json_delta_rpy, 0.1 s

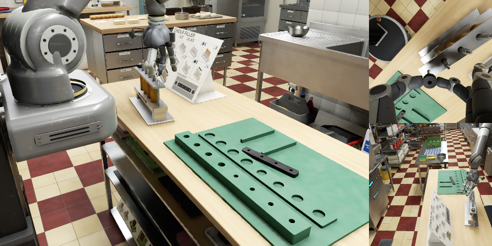R 465 362 1033, 0 2 -100, 73 68 1, 23, tips 0 -26 157, 30 103 173, 0 21 159, -30 99 175. Base. Camera -19 -650 1375, 46 78 -44, 86 -51 0

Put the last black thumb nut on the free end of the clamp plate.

{"arm": {"grip": 0.06}}
